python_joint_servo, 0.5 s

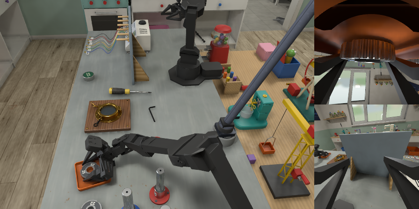R joints -110 -24 133 63 120 62, 176 -610 285, 93 30 -21, 30 -95 -4, 66. L joints 49 43 83 -75 48 111, 547 128 21, 83 14 -55, -18 98 -1, 66. Camera 348 630 770, -8 -74 -66, -100 10 1
right.servo_j([-1.922, -0.426, 2.329, 1.095, 2.092, 1.076])
right.gripper.move(0.066)
left.servo_j([0.860, 0.742, 1.456, -1.312, 0.838, 1.942])
left.gripper.move(0.066)

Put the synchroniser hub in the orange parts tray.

left.servo_j([0.858, 0.721, 1.449, -1.287, 0.844, 1.894])
